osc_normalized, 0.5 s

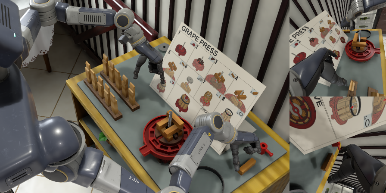R 644 -376 69, 3 -57 -82, 100 6 -1, 67, tips 15 -9 124, 15 102 125, 6 44 74, -10 40 66, -21 39 60. L 533 50 167, -25 -22 -94, -66 75 0, 62, tips 15 6 124, 15 -99 126, 7 -43 74, -10 -40 66, -21 -39 60. Base. Camera -27 -725 1143, 38 55 -75, 82 -57 0

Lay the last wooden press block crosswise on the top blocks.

[0.015, -0.006, -0.023, -0.010, -0.011, 0.004, -0.39, 0.000, 0.000, 0.000, 0.000, 0.000, 0.000, 0.000, 0.000, 0.000, 0.000, 0.000, 0.000, 0.000, 0.000, 0.000, 0.140, 0.473, -0.045, -0.123, 0.085, 0.553, -0.29, 0.000, 0.000, 0.000, 0.000, 0.000, 0.000, 0.000, 0.000, 0.000, 0.000, 0.000, 0.000, 0.000, 0.000, 0.000, 0.000, 0.000, 0.000]
